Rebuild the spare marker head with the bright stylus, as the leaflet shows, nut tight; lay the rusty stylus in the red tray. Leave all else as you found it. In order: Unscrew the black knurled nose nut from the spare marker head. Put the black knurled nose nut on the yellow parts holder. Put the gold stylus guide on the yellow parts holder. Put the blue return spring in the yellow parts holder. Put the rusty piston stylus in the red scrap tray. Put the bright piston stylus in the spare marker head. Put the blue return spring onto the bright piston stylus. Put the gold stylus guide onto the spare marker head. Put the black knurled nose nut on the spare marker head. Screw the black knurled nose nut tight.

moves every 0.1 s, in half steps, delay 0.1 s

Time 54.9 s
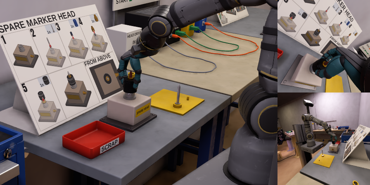C520 R503604549501600500432501574032t512517604i520561605m505561605e581527489

R499494502500388500500
R499496502499382502500
R499500502498376499500
R500500500500374500500
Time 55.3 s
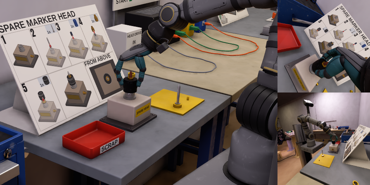C520 R503604548500600500401500517032t513516604i520561605m505561605e591533506

R500500500500374500500
R500500500500374500500
R500500500500374500500
R502500501501374498500
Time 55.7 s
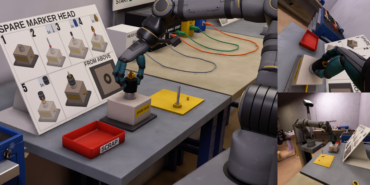C520 R503604548499600500417500444032t513516605i520560605m505560605e592549530

R502498501501374498500
R502498501501374498500
R502498501501384498500
R502498501501422498500
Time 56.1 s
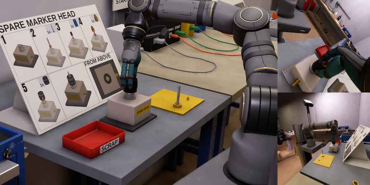C520 R503604548500600500480500402032t513516605i520560605m505560605e575561540

R502498501501462498500
hold
hold
R500500500500500500500
